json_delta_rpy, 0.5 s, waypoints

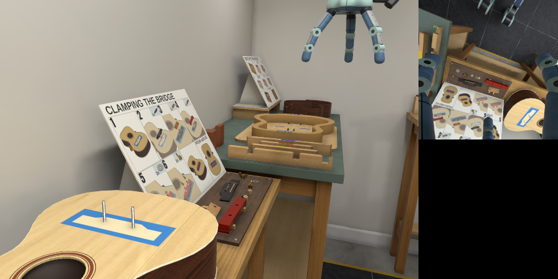R 343 35 362, 0 0 -100, 0 100 0, 142, tips 0 -82 147, 71 41 147, -71 41 147. Base. Camera 239 822 354, 47 -85 -24, -87 -49 2

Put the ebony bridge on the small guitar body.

{"arm": {"position": {"x": 0.7, "y": 0.3, "z": -0.2}}, "base": {"forward": 62.2, "left": 83.8, "turn_left": 4.6}}
